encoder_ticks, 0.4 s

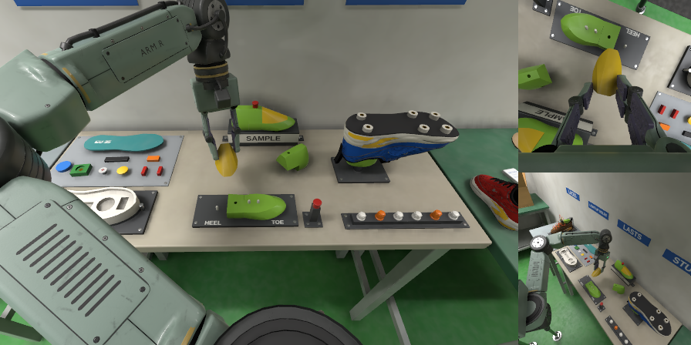R joints -82 114 83 96 -125 -103 -55, 609 216 109, -19 -14 -97, -59 80 1, 39. Torso joints 560. Base. Head 17 47. Camera 232 23 469, 65 20 -73, 29 -96 0
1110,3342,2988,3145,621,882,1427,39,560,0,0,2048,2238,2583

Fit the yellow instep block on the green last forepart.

1061,3318,2931,3205,599,893,1199,30,559,0,0,2048,2236,2582
